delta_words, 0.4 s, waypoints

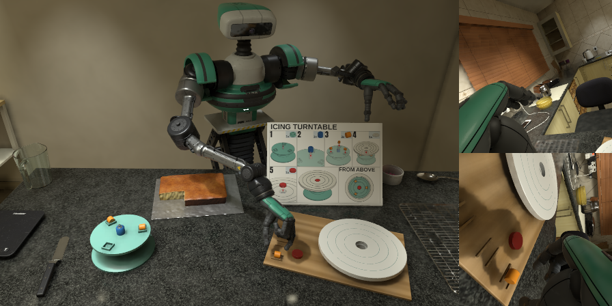R 137 727 783, -18 84 -51, 95 1 -32, 27, tips 15 18 125, 15 75 125, 7 43 74, -10 40 66, -21 39 60. L 475 419 1040, 3 74 -67, -38 63 68, 96, tips 15 12 123, 21 -106 124, 4 -106 125, -13 -107 122, -28 -104 102. Base. Camera 787, 0 48 88, 100 0 0

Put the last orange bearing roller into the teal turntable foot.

R right 2 down 6 cw 1 close 5t500505500i500497500m500500500r500500500l500500500 L right 0 B500500500
